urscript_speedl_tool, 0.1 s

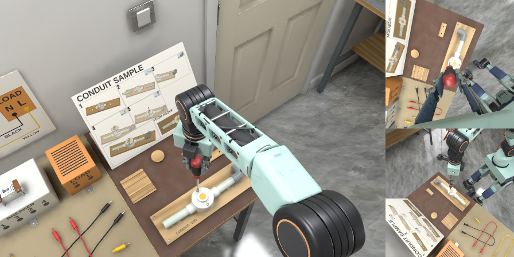R -8 840 425, 0 100 -1, 94 0 -35, 31. Camera 1082, -2 84 55, 100 2 0

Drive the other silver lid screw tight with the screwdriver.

speedl(in_tool([0.001, 0.001, 0.030, 0.00, 0.00, 0.00]), a=5)
rq_move(205)
